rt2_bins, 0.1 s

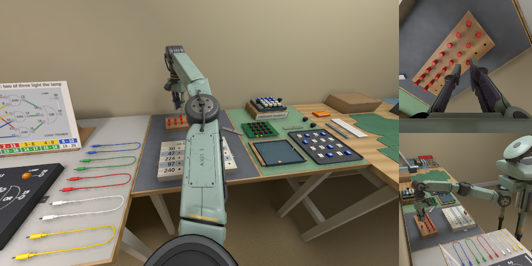R 901 1 108, -1 1 -100, 66 75 0, 19. Base. Head -8 40. Camera 240 -12 461, 76 -11 -64, -14 -99 0

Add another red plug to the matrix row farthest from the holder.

0 128 128 122 128 128 128 214 128 128 128 128 128
